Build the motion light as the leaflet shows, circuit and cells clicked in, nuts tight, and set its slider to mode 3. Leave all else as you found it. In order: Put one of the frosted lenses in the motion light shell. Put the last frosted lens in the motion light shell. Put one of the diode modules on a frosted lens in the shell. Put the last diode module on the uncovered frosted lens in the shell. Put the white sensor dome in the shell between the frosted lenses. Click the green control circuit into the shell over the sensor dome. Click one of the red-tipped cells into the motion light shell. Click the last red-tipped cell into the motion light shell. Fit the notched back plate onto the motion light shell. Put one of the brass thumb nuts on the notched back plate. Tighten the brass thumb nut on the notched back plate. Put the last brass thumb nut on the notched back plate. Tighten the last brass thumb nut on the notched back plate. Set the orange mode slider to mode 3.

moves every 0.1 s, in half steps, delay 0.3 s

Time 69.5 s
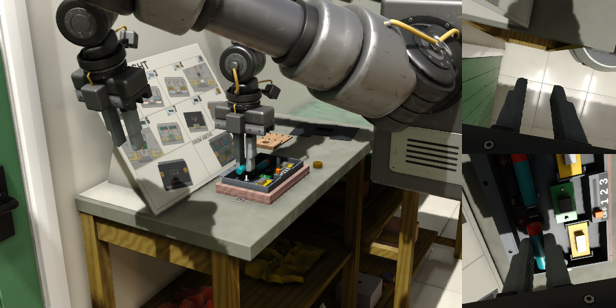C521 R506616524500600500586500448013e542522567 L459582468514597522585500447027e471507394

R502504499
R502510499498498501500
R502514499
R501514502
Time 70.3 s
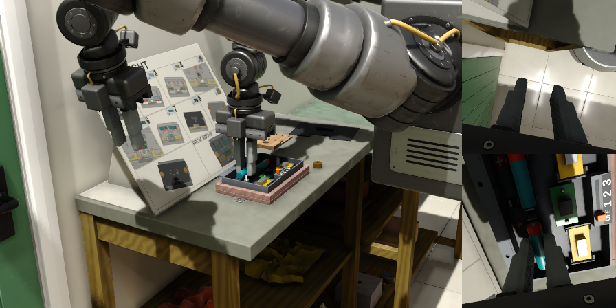C521 R506619524500600499586500448013e542524568 L459582468514597522585500447027e471507394

R500522500
R500528500
R500530500
R500532500500500500500
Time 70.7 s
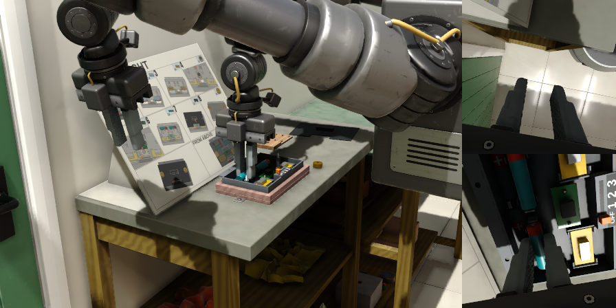C521 R506620524500600499586500448013e541526568 L460581468513597522585501447027e471507394

hold
hold
R500522500
R500512500
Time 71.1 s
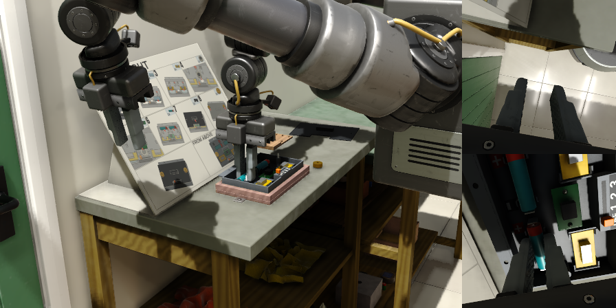C521 R506621524499600500586501448013e541527567 L460581468513597522585501447027e471507394

R500506500
R500502500
hold
R500500500
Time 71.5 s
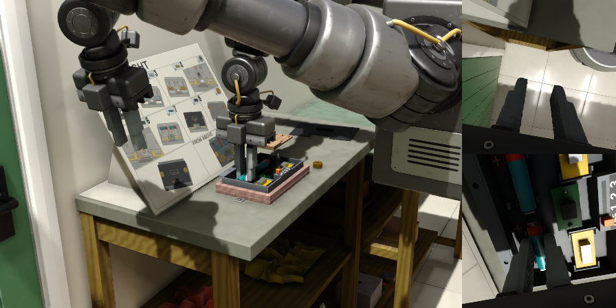C521 R506621524499600500586501448013e541527567 L460582468513597522585501447027e471507394

hold
hold
R500500500500500500510
R500500500500500500508
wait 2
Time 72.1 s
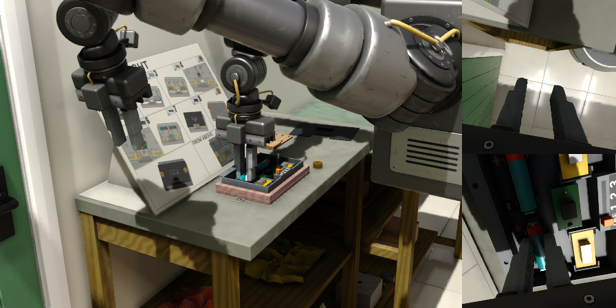C521 R506621524500600500586500448013e541527568 L459581468513597522585500447027e471507394

R503490501
R503470501
R507456512502500499500
R520458533505498497500
